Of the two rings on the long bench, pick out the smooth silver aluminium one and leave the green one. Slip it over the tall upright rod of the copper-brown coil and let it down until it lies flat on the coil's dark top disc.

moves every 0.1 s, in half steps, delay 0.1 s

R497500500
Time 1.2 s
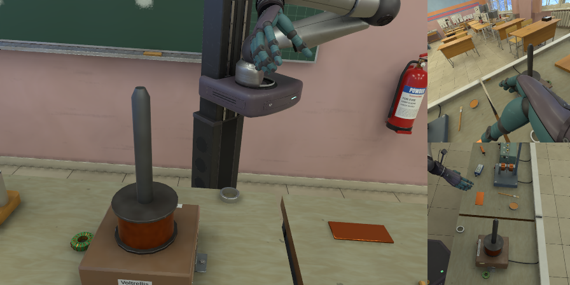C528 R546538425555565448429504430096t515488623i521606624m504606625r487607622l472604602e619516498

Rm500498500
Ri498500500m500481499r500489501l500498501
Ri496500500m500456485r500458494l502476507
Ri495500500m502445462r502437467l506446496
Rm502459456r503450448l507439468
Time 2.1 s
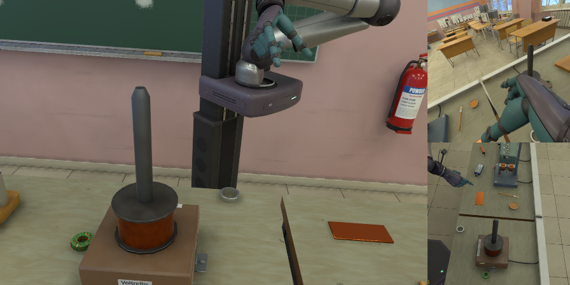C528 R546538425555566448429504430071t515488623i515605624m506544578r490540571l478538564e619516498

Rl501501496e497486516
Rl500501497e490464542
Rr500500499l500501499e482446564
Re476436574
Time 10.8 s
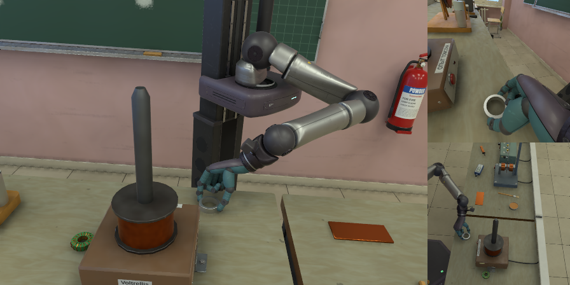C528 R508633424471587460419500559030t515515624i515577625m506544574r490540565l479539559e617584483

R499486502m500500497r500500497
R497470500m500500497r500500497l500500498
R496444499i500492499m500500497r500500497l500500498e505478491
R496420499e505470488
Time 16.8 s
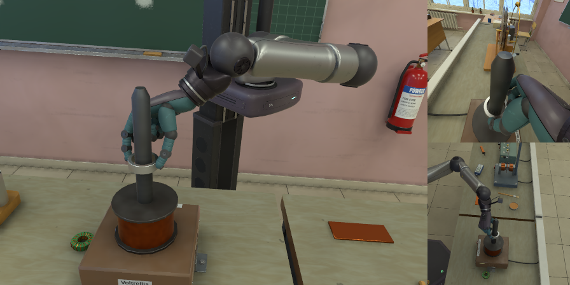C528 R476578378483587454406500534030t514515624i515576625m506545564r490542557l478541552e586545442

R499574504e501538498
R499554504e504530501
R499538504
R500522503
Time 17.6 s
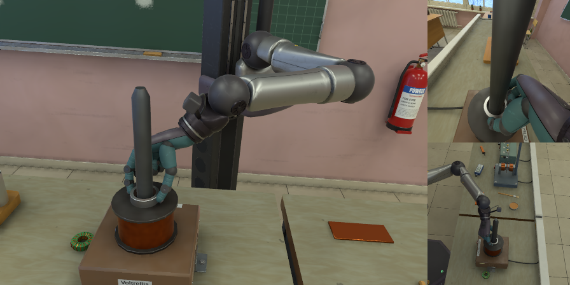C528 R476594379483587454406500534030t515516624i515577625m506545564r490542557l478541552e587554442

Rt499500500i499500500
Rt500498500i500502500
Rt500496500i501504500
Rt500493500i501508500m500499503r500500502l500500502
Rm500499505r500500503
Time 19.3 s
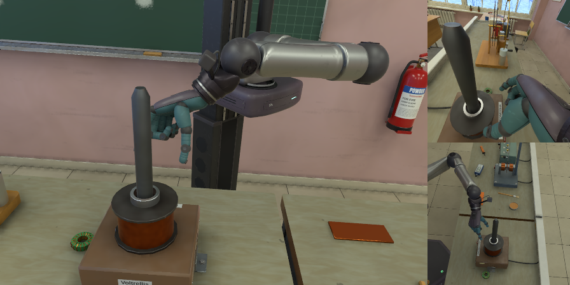C528 R482579395483588455406500534058t515497624i515596625m506544574r490541566l478539560e596544448

R518458555508500497500
R513470540
R508480525
R504490514
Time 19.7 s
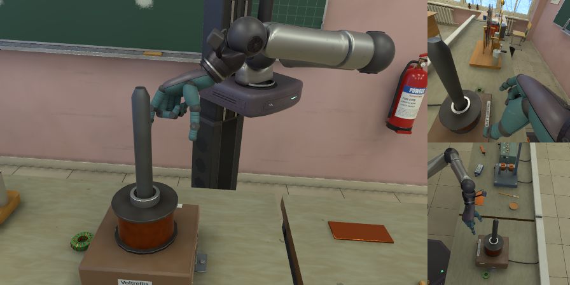C528 R485572403485590459406500534058t515497624i515596625m506544574r490541566l478539560e600539453

hold
hold
hold
hold
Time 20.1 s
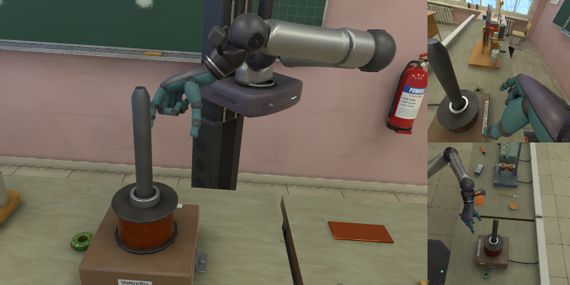C528 R485572404485590459406500534058t515497624i515596625m506544574r490541566l478539560e600538454

hold
R499498502
R497498500
hold
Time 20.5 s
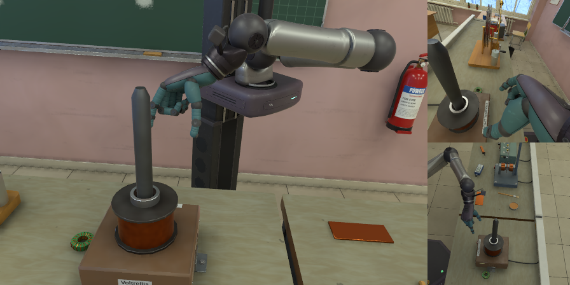C528 R485572404485590459406500534058t515497624i515596625m506544574r490541566l478539560e600538454

hold
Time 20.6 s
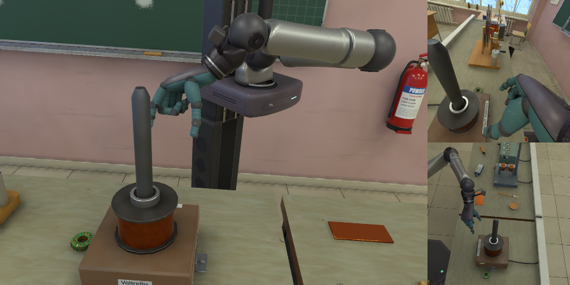C528 R485572404485590459406500534058t515497624i515596625m506544574r490541566l478539560e600538454

hold
hold
hold
hold
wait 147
done
